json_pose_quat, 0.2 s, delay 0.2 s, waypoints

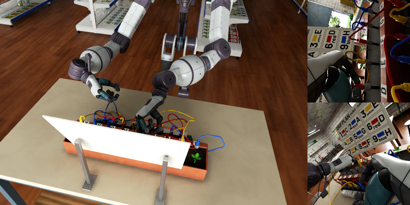R 812 -208 181, -23 91 -34, 97 23 -5, 12, tips 24 35 133, 26 82 135, 9 54 92. L 991 -4 130, 56 40 -73, -68 72 -13, 1, tips 22 -40 132, 28 -66 135, 9 -56 79. Base. Camera 1589 101 861, -74 -13 -66, -21 98 4
{"right": {"position": [0.812, -0.208, 0.181], "rotation": [0.462, -0.521, -0.633, -0.338], "gripper": 0.012, "thumb": [0.024, 0.035, 0.133], "index": [0.026, 0.082, 0.135], "middle": [0.009, 0.054, 0.092]}, "left": {"position": [0.991, -0.004, 0.130], "rotation": [0.362, -0.366, 0.853, 0.079], "gripper": 0.001, "thumb": [0.022, -0.040, 0.132], "index": [0.028, -0.066, 0.135], "middle": [0.009, -0.056, 0.079]}, "base": [0.000, 0.000, 0.000]}

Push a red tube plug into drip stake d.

{"right": {"position": [0.814, -0.209, 0.182], "gripper": 0.013, "thumb": [0.024, 0.034, 0.133], "middle": [0.009, 0.054, 0.093]}, "left": {"position": [0.992, -0.004, 0.132], "rotation": [0.357, -0.365, 0.856, 0.084], "gripper": 0.000, "thumb": [0.026, -0.053, 0.127], "index": [0.031, -0.051, 0.127]}, "base": [0.000, -0.001, 0.000]}
